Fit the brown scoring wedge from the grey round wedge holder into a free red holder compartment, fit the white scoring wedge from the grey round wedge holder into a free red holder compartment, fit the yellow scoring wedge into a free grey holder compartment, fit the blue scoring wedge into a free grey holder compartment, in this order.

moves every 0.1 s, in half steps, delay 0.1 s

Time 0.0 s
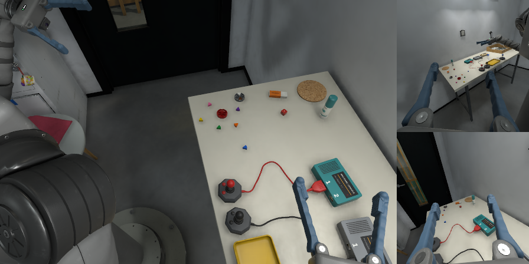C557 R559619293522507597598501478124e469643209 L417605400593507463463530412124e329660373

hold
L513506501499500502500
L532516501500500504500
L563532500499500508500
L591546499499500513500
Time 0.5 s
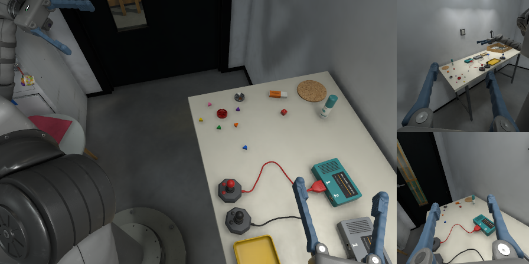C557 R559619293522507597598501478124e469643209 L421607401593509463462529412124e330660374

L610558501497500516500e552504515
L621562501497498518500
L626564501497498518500
L627566502499498519500
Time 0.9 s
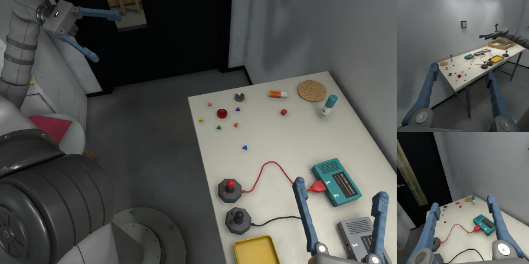C557 R559619293522507597598501478124e469643209 L439616401591516463460524412124e339661377

L627566502499498519500e575498518
L627566502499498519500e580496516
L626566499499498519500e583494515
L626566499499498519500e583490515
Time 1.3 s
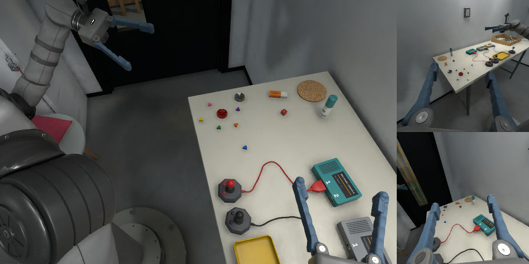C557 R559619293522507597598501478124e469643209 L460627402589524462458519411124e352660381

L628566500499498519500e585486514
L627564502499498519500e589484511
L627564502499498519500
L627566502499498519500
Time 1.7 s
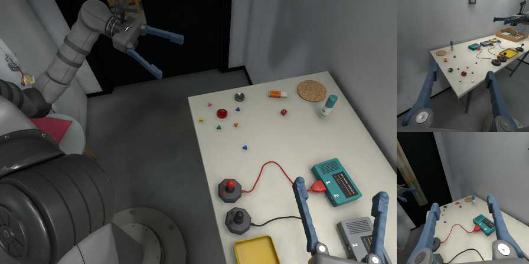C557 R559619293522507597598501478124e469643209 L480637402587533462456513411124e366657383

L627566502499498519500
L627566502499498519500e599466502
L626564499499498517500
L626564499499498517500
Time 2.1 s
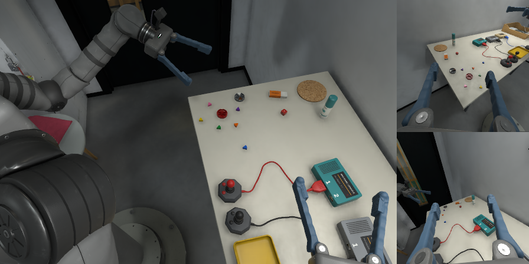C557 R559619293522507597598501478124e469643209 L501648402583540461455507411124e382652385

L624564500499498517500
L617560501497498516500
L600552499498498514500
L576540499499496513500e567446506
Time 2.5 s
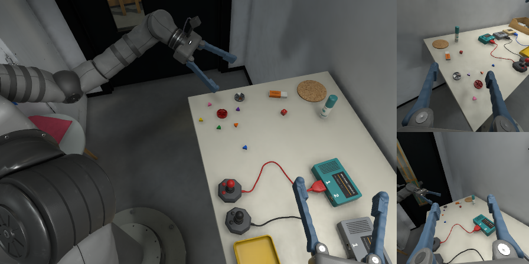C557 R559619293522507597598501478124e469643209 L520658403579547460454501411124e398642386

L550526499
hold
hold
hold
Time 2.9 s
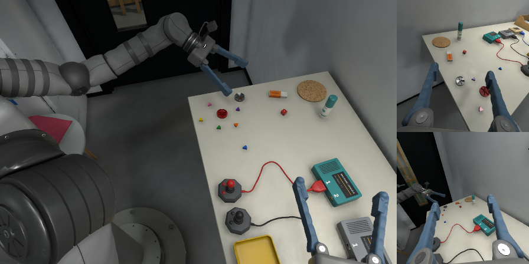C557 R559619293522507597598501478124e469643209 L526661403578550461456500410124e403637387

hold
hold
L502500501e495494513
Le484484532
Le476476551
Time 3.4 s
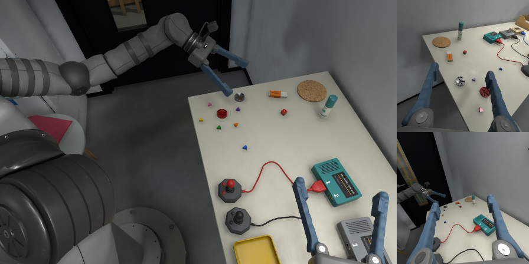C557 R559619293522507597598501478124e469643209 L526661403578550462456500410124e402637388

L499500502e471468559
Le473462560
Le475458559
Le479452556
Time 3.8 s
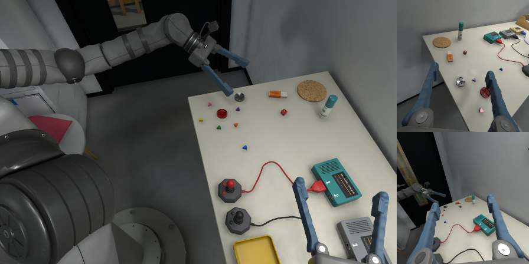C557 R559619293521507597598501478124e469643209 L526661403578550462456500410124e398631398

Le482448553
Le488444549
Le492442544
Le496440540
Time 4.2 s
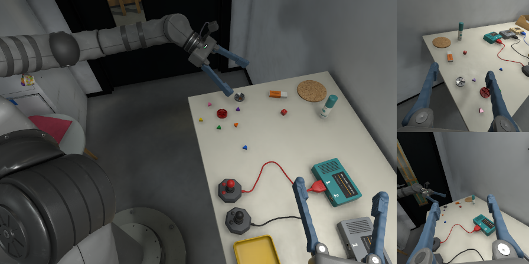C557 R559619293522507597598501478124e469643209 L526661403578550462456500410124e395623406

Le500438535
Le502438531
Le506438526
Le509440521
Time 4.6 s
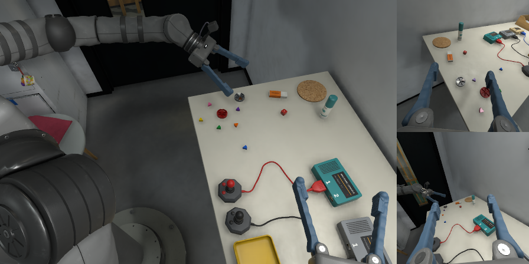C557 R559619293522507597598501478124e469643209 L526661402578550462456500410124e395613411

Le512440518
Le514442513
Le516444509
Le517446505
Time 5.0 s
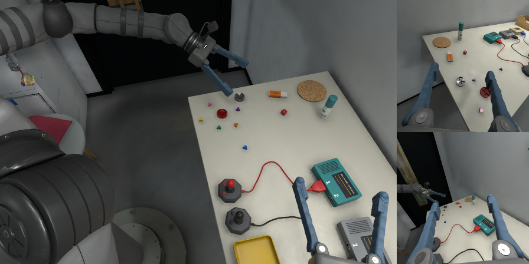C557 R559619293522507597598501478124e469643209 L526661403578550462456500410124e396606413

Le518448503
Le522448500
Le520454498
hold
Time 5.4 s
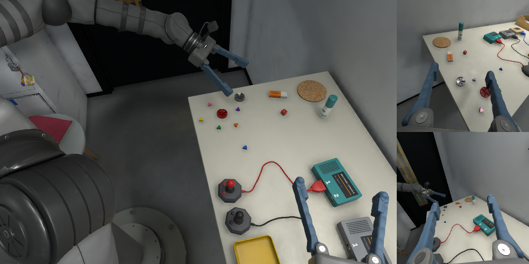C557 R559619293522507597598501478124e469643209 L526661403578550462456500410124e399597414

L499500502
hold
hold
hold
L504516495500500500460
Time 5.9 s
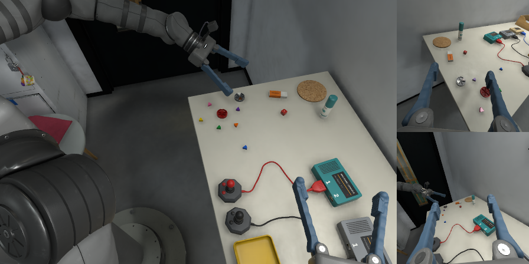C557 R559619293522507597598501478124e469643209 L526661403578550462456500410124e401593414

L510534491500500500460
L516558487500500500460
L519570486500500500460
L518566488500500500460
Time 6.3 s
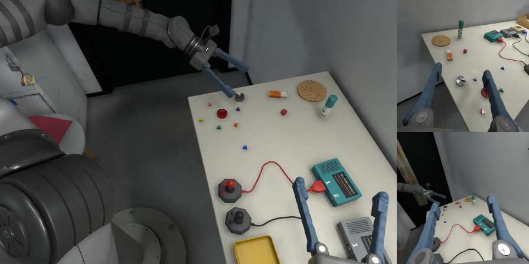C557 R559619293522507597598501478124e469643209 L527665402578550462456500410095e403597412

L515552491500500500462
L509532495
L503518497
hold
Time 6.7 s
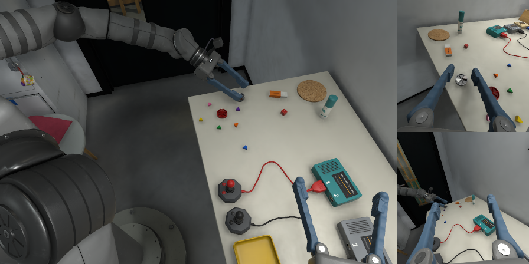C557 R559619293522507597598501478124e469643209 L530675400578550461456500410046e407606406

hold
hold
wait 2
L500506500
L498514499502500501500
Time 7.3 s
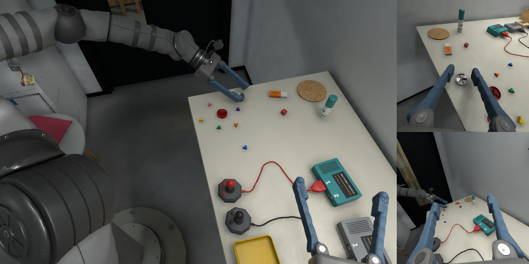C557 R559619293522507597598501478124e469643209 L530675400578550462456500410046e407606406

L498520499
L500520500
L500518500
L500514500
